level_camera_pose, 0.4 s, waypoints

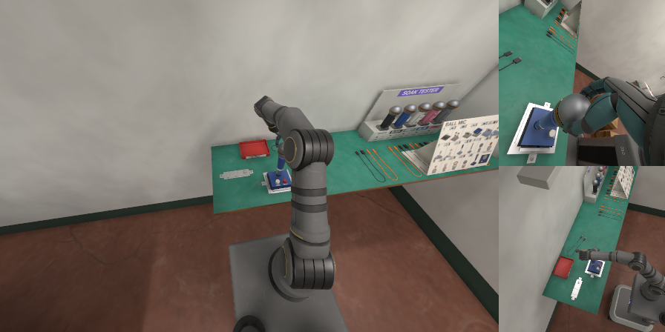R 161 528 538, 0 100 0, 96 0 -28, 53, tips 13 5 104, 20 71 105, 5 71 106. Base. Camera 1558, 0 78 63, 100 0 0
R540632384500600500596500472053t500500500i500500500m500500500 B500500500

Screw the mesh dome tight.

R540632384500600500597500476051
